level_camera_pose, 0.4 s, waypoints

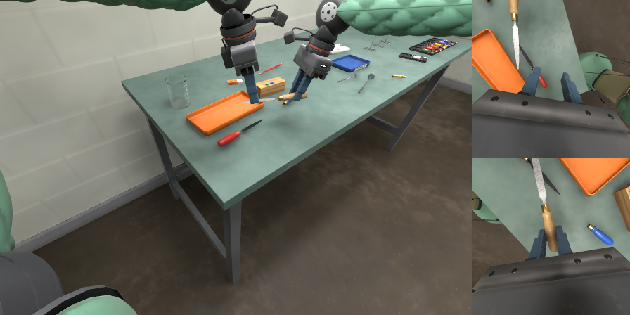R 176 318 590, -28 96 -6, -20 0 98, 20. L 39 253 477, 25 97 2, 4 1 -100, 42. Camera 1271, 0 70 71, 100 0 0
R544579397472596494480500598020 L510563369525597502504501400042

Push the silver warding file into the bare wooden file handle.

R523580409476596488457500590000 L508562365525597501504500400045
